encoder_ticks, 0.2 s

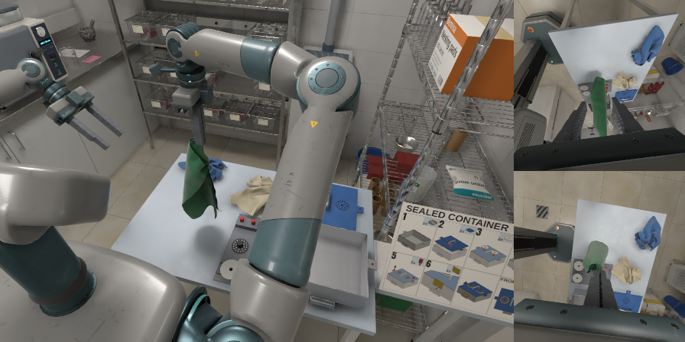R joints 126 11 -99 89 -55 90 -16, 535 32 432, -1 0 -100, 100 2 -1, 2. L joints 116 72 -104 100 139 -78 -62, 534 335 372, 1 -70 -71, 100 2 0, 60. Torso joints 764. Base. Camera -52 -285 912, 71 19 -68, 27 -96 2
3480,2171,924,3058,1426,3072,1868,2,3372,2870,870,3181,3630,1158,1339,60,764,0,0,2048

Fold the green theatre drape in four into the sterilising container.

3476,2145,928,3036,1425,3069,1873,3,3373,2871,872,3182,3631,1156,1339,60,764,0,0,2048
